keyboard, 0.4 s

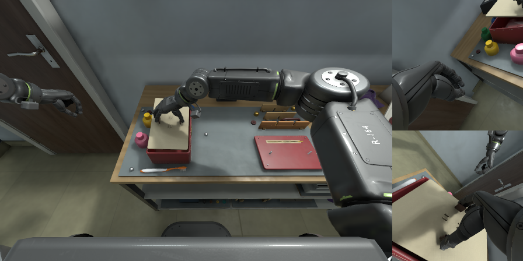R -101 401 363, -9 99 14, -100 -9 -1, 81, tips 13 -10 103, 17 89 104, 3 86 105, -10 80 102, -23 79 90. L -437 367 367, 0 100 0, -34 0 -94, 3, tips 12 -32 105, 20 -47 105, 6 -47 105, -8 -33 56, -18 -33 50. Base. Head 0 52. Camera 1311, 0 79 61, 100 0 0

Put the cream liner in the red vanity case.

R> a2 f8 s1 k5 j2 x10 thumb -1 -1 0
